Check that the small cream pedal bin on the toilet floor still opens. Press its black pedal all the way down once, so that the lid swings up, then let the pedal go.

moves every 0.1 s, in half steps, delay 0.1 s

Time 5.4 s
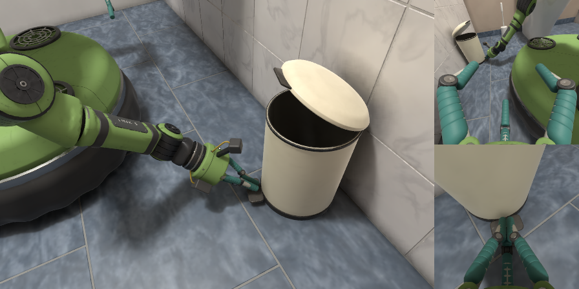C547 R513640348581558488516459410002e427553333 L420570455531522408414464463102e337555484

R498524499
R496520499
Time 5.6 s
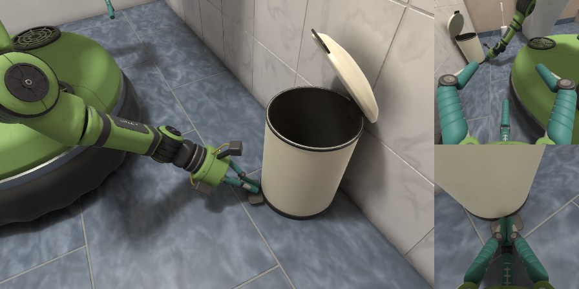C547 R513642348581558488516459410002e428554335 L420570455531522408414464463102e337555484

hold
hold
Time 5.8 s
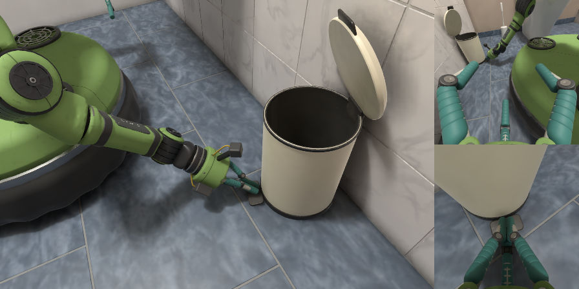C547 R513642348581558488516459410002e428554336 L420570455531522407414464463102e337555484

hold
R498500499
R498490499
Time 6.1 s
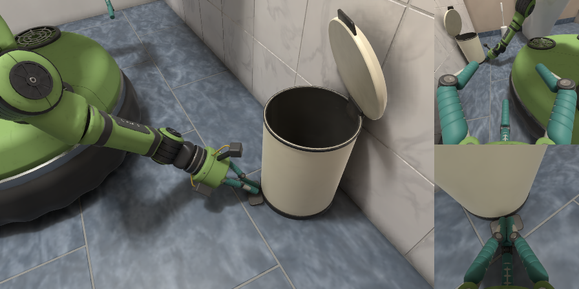C547 R513642348581558488516459410002e428554336 L420570455531522407414464463102e337555484

R498480499
R498472499
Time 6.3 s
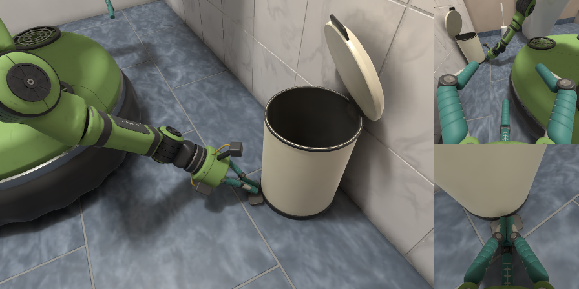C547 R513641348580558488516459410002e428554335 L420570455531522408414464463102e337555484

R498466499
R494464498
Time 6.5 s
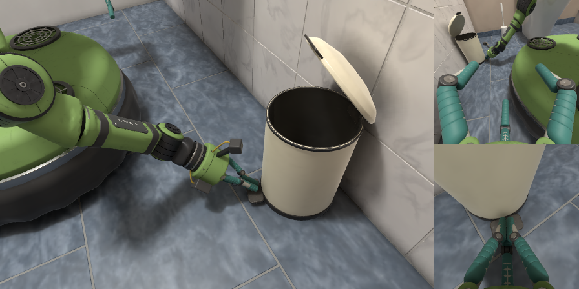C547 R513639348580559488516460410002e427553332 L420570455531522407414464463102e337555484

R488460498
R480460498500500500540
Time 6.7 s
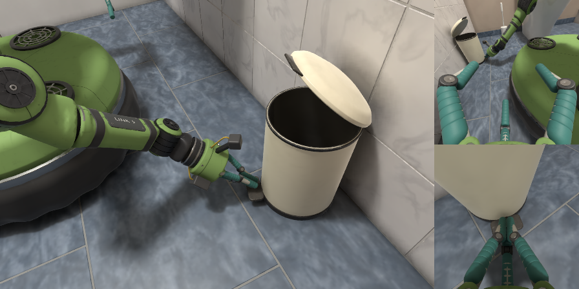C547 R512636348580559488516460410002e427552329 L420570455531522407414464463102e337555484

R469456499500500500540
R463456499500500500540
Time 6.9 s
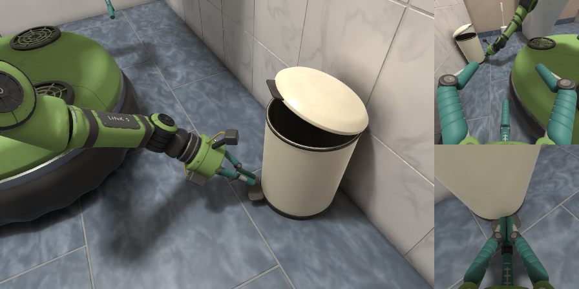C547 R510632348580559488516460410009e425550325 L420570455531522407414464463102e337555484

R458458500500500500540
R461462498500500500540
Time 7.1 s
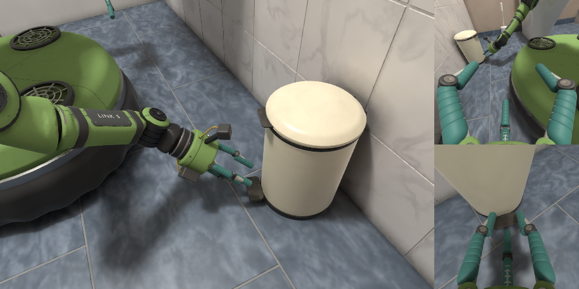C547 R507628348580559488516460410050e423548320 L420570455531522407414464463102e337555484

R467470498498500499540
R475476499498500499529
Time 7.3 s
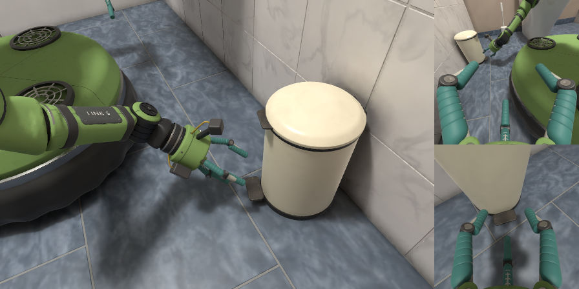C547 R503624348580559488516460410084e422546316 L420570455531522407414464463102e337555484

hold
R494494500
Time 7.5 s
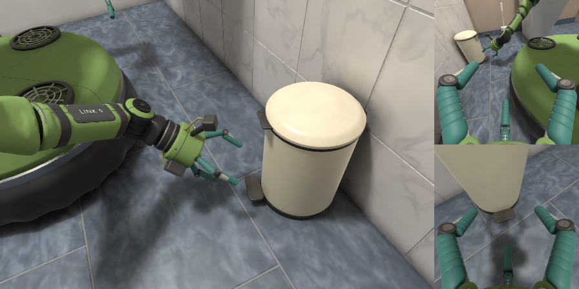C547 R501622348580559488516459410102e420545314 L420570455531522407414464463102e337555484

hold
hold
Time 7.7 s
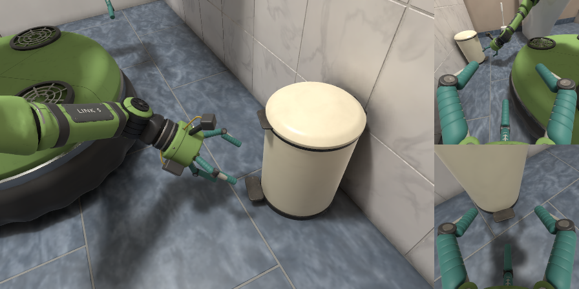C547 R501622348580559488516459410102e420545313 L420570455531522408414464463102e337555484

hold
hold
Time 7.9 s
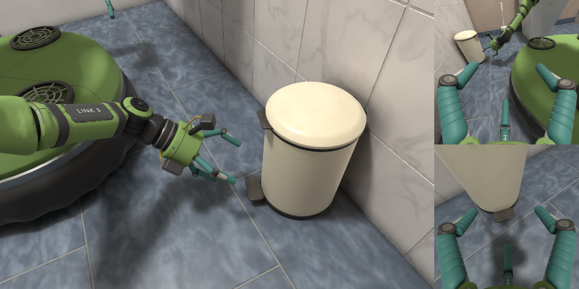C547 R501622348580559488516459410102e420544313 L420570455531522408414464463102e337555484

hold
hold
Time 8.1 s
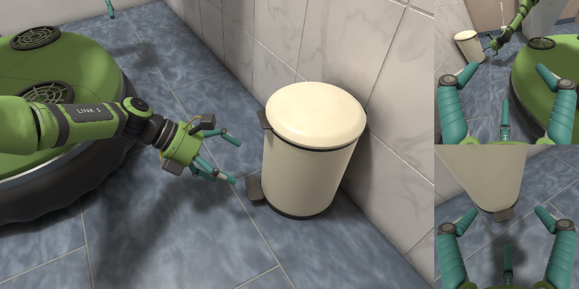C547 R501622348580559488516459410102e420545313 L420570455531522408414464463102e337555484

hold
hold
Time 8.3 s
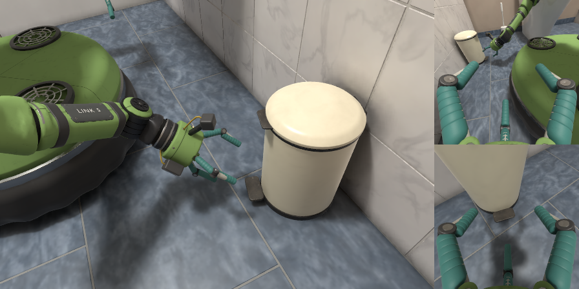C547 R501622348580559488516459410102e420545313 L420570455531522408414464463102e337555484

done
